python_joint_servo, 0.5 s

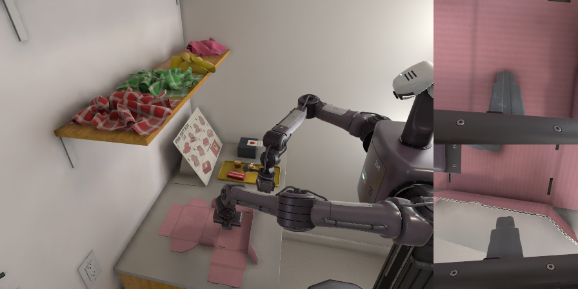R joints 93 41 -101 107 -59 -2 145, 490 -69 103, 17 33 -93, 20 -94 -29, 0. L joints 93 7 -126 59 -39 30 64, 601 -3 17, 1 -35 -94, -100 1 -2, 0. Torso joints 755. Base. Camera 433 752 911, 22 -82 -53, -97 -23 -5
right.servo_j([1.622, 0.724, -1.764, 1.873, -1.031, -0.035, 2.533])
right.gripper.move(0.000)
left.servo_j([1.619, 0.118, -2.205, 1.022, -0.687, 0.520, 1.121])
left.gripper.move(0.000)
torso.move(0.755)
base.move(0.000, 0.000, 0.000)

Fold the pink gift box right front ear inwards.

right.servo_j([1.693, 0.655, -1.930, 1.935, -1.118, -0.142, 1.958])
left.servo_j([1.595, 0.106, -2.215, 1.005, -0.683, 0.520, 1.119])
torso.move(0.756)
